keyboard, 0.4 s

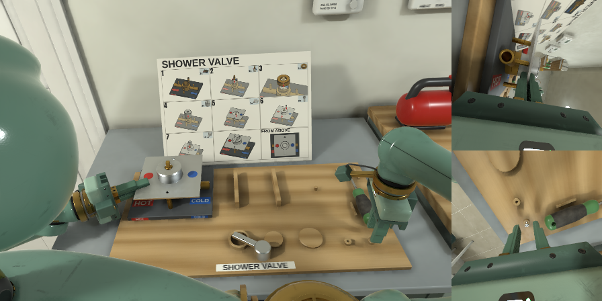R 281 547 411, 0 100 -1, 16 1 99, 26. L -218 523 542, 90 0 43, 0 -100 0, 4. Base. Camera 599, -3 62 78, 100 5 0

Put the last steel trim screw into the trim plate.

R> f13 L> x4
